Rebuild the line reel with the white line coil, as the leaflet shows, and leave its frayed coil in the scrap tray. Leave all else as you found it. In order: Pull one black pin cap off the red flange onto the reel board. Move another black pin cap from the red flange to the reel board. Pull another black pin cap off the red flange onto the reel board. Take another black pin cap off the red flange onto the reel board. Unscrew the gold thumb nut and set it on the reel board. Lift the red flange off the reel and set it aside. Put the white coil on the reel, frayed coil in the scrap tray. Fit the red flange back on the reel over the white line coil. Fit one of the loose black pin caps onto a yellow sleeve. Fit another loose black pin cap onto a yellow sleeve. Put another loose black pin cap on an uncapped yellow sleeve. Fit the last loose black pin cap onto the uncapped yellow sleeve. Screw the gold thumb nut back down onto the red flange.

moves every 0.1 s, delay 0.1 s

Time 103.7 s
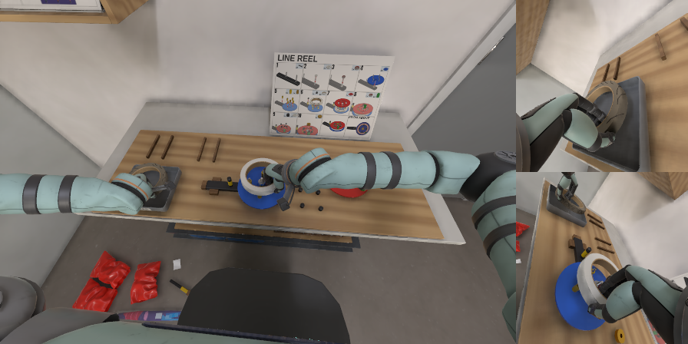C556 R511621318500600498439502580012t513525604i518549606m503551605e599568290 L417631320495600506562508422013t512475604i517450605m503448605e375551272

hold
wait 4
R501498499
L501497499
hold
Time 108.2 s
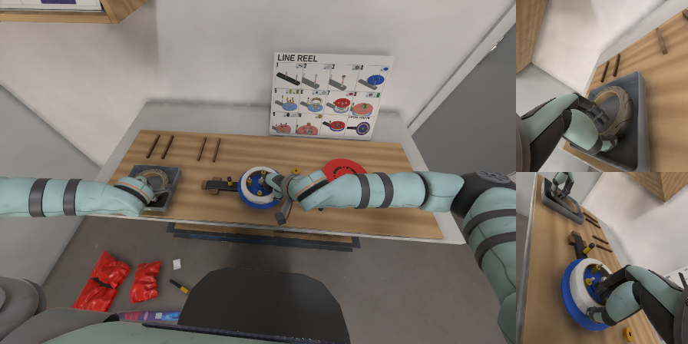C556 R511627317496600507444492582027t513518605i518558606m504558605e600576287 L416633320494600506562509422028t513482604i518441606m504440606e375552272

R518475504498507502500t500482500i500518500m499518500e515480498 L530460503500507497500t500518500i500482500m500482499
R534482508498509502500t500486500i500514500m500514500e526478489 L551479506500508497500i500487500e515507530
R543490511498509503500t500493500i500508500 L562492509500508497500e526519545
R546497511498508503500 L564498509500507497500
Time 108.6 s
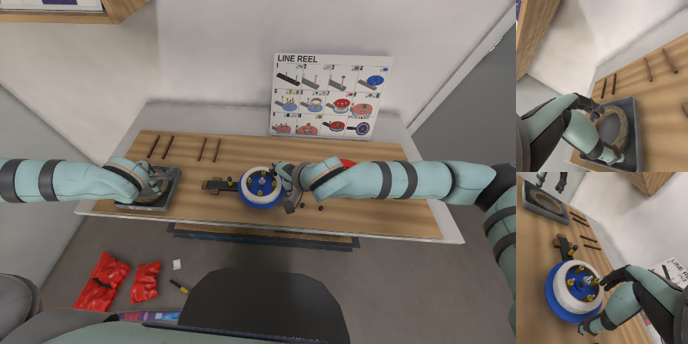C556 R519617320494600506453492588069t513498605i518580606m503579606e607569286 L429617322499600507553506416069t513502605i518420606m504420605e377546276

R546500511498508502500 L563499508500507497500
R545500511498508502500 L563499507500507497500
R545500510498508502500 L563499507500507497500
R545500510498509502500 L562499507500507497500
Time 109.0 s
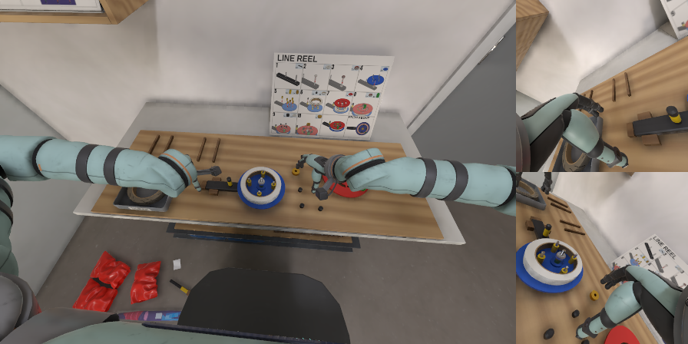C556 R538617325490599503465493594074t513496605i518583605m504582605e619562274 L457617326504600506544504410074t513504604i518418606m504418605e393556295

R546500511499509502500 L562500507501507496500
R545500511499508503500 L562500508501507496500e550510522
R545500511498508503500 L562499508500507496500
R545500511498508502500 L562499508500507496500
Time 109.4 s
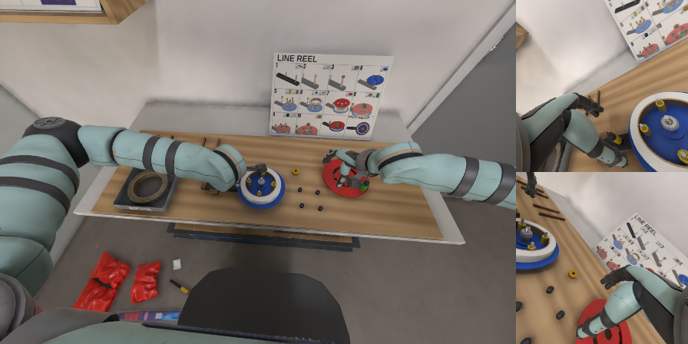C556 R559618330486599502478495597074t513496605i518583605m504582605e627556263 L485618330508599506534502406074t513504604i518418606m504418605e416562308

R545500511498508502500 L561500508501507496500
R544500511498509502500 L561500509501507496500
R543499510499509502500 L561499509501507496500
R541500510499508501500 L560499509501507496500
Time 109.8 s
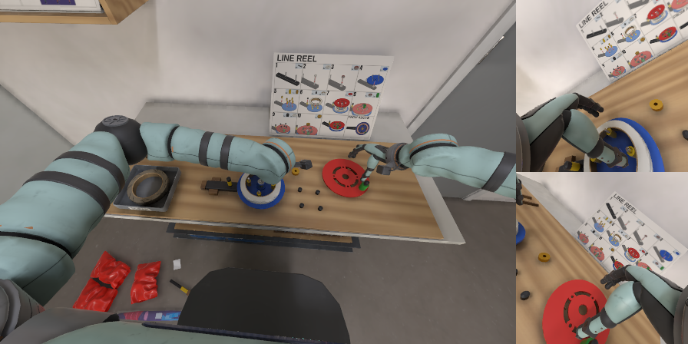C556 R579618335482598501491498600074t513496605i518583605m504582605e631551255 L513618334513599504525501403074t513504604i518418606m504418605e439566312

R537502509498507501500e500494500 L560499508500507496500
R532505508499507502500 L557500508501507496500
R523513505500505501500 L551505508501507496500
R514519503500502500500 L542511507501506496500
